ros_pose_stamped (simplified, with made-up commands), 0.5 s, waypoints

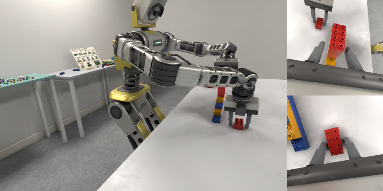R 514 -154 16, 1 26 -97, 100 -5 0, 48. L 436 39 150, -5 -76 -65, -100 6 0, 54. Base. Camera 476 -887 373, -45 84 -31, 89 45 -7
right_pose: {position: {x: 0.5139, y: -0.1536, z: 0.0163}, orientation: {x: -0.717, y: -0.684, z: -0.095, w: 0.092}}
right_gripper: {position: 0.0477}
left_pose: {position: {x: 0.4359, y: 0.0391, z: 0.1497}, orientation: {x: 0.623, y: -0.659, z: 0.288, w: 0.307}}
left_gripper: {position: 0.0541}
base: {forward: 0.0000, left: 0.0000, turn_left: 0.000}

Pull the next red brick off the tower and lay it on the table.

right_pose: {position: {x: 0.5094, y: -0.1447, z: 0.0763}, orientation: {x: -0.717, y: -0.684, z: -0.097, w: 0.088}}
right_gripper: {position: 0.0537}
left_pose: {position: {x: 0.4359, y: 0.0391, z: 0.1317}, orientation: {x: 0.627, y: -0.657, z: 0.288, w: 0.305}}
left_gripper: {position: 0.0141}
